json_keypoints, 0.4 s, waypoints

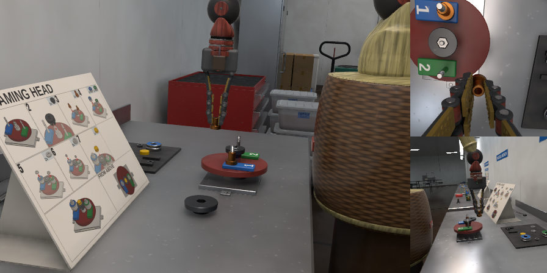R 461 6 154, 1 0 -100, 99 11 1, 15. Camera 264 1150 373, 19 -95 -23, -98 -20 5
{"arm": {"points": [459.5, 6.2, 273.6, 443.7, 3.7, 153.4, 478.7, 7.5, 153.9]}}

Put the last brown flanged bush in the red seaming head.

{"arm": {"points": [396.8, 7.4, 275.2, 383.1, 4.2, 155.2, 411.0, 9.5, 155.2]}}
